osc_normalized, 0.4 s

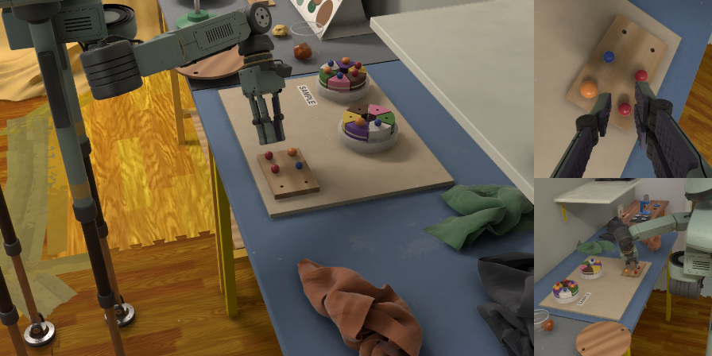R 536 -273 82, 4 -54 -84, -86 -45 25, 25. Base. Camera 229 -1541 911, 18 79 -59, 97 -24 -3

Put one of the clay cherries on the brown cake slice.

[-0.017, -0.002, -0.012, -0.004, -0.006, -0.012, 0.58, 0.000, 0.000, 0.000]
